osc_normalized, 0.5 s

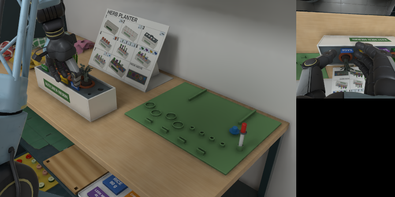R 671 210 156, 21 -2 -98, 45 89 8, 54, tips 0 -39 176, 30 37 178, 0 38 178, -30 37 178. Base. Camera -190 -374 662, 81 27 -51, 31 -95 0

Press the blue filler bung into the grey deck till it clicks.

[-0.266, -0.567, 0.123, 0.078, 0.156, 0.050, 0.32, 0.000, 0.012, 0.002, 0.000, 0.000, 0.000, 0.000, -0.009, 0.000, 0.000, -0.015, 0.000, 0.000, 0.000, 0.000]
